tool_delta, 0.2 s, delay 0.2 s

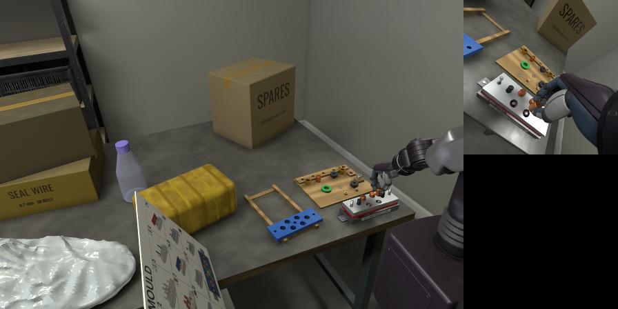R 411 647 811, -1 100 0, -35 0 94, 9, tips 12 29 104, 20 49 106, 5 50 105, -8 35 47, -18 35 43. Base. Camera 741, -4 52 85, 100 7 0

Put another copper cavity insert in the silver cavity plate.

R497496516500499501491t502516494i499491496m500493497r500500500l500500500 B500500500
